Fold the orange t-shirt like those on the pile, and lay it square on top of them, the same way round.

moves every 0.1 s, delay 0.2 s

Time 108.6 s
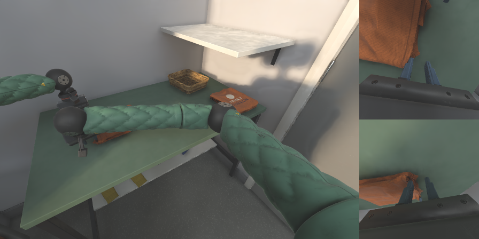C540 R405620360473586543419504442030e543586358 L384620389515598486419504442030e317549286 E503539

R497493497499500501503 L497493496499500501504
R499489497499500501500 L498489497
R499487497499500501503 L499487497500500501506
R499486498 L499486498
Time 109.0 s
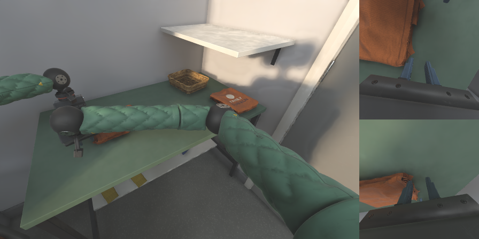C540 R402618358471587541419501442033e541587357 L382619387513598484419501442030e317549284 E503539

R500486499 L500485499499500501500
R503486500499500500500 L503486501
R506487502499500501505 L506487503499500501505
R510487506499500501500 L510486506
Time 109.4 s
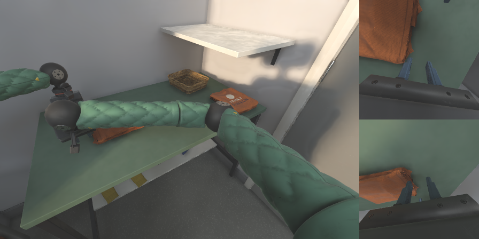C540 R402613358471587540419500442036e541585358 L382613387511598484419500441036e317548284 E503539

R515487510498500501503 L515486509499500501503e509492520
R518486512 L519487511
R519487512499500500500 L520487512500500501500
R513492507499500500500 L513492507500501501500
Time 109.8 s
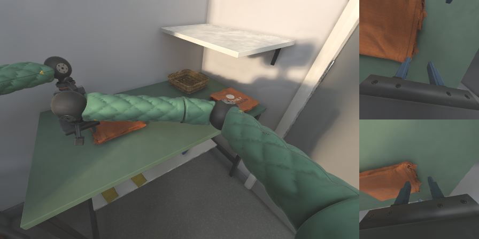C540 R407608362470587538419497442044e545584359 L386608390510598482419498441044e319546288 E503539

hold
L500498499
hold
hold
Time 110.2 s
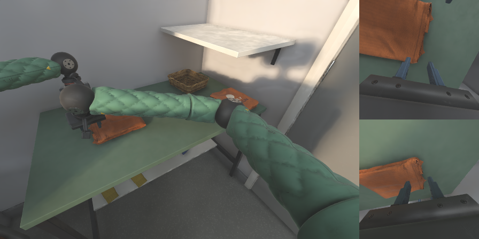C540 R411606364470588537419496442044e549582360 L390606393509598482419497442044e321544293 E503539

hold
R502498500
L502498499
hold
